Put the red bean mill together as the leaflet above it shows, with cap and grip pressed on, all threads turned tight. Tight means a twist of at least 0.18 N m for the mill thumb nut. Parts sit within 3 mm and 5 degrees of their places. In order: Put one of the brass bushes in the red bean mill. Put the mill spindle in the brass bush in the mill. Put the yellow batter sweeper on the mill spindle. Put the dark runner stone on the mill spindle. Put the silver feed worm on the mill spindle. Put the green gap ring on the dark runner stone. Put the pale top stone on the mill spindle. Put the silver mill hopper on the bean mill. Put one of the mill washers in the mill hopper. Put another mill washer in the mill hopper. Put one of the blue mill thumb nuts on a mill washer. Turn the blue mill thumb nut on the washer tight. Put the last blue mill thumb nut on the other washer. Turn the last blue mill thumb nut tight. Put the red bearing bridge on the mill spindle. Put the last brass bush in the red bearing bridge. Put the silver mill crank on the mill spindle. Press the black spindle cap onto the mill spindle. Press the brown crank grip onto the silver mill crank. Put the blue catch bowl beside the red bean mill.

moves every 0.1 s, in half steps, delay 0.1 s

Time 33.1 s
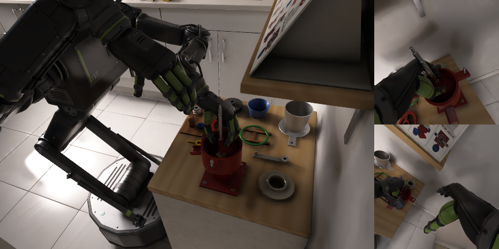C543 R480573355500600500593500464096t515488623i521606624m504606625r487607622l472604602e403561325 L508631377499595469406509532024t515473624i524434626m506433625r490460566l479460559e496602475

hold
hold
hold
hold
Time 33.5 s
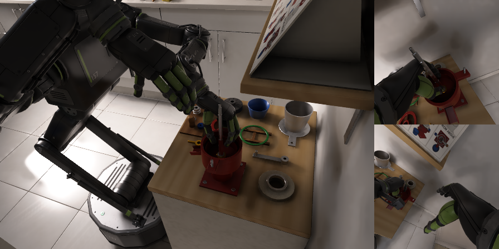C543 R480573355500600500593500464096t515488623i521606624m504606625r487607622l472604602e403561325 L508631377499595469406509532024t515473624i524434626m506433625r490460566l479460559e496602475

hold
hold
hold
L503486520
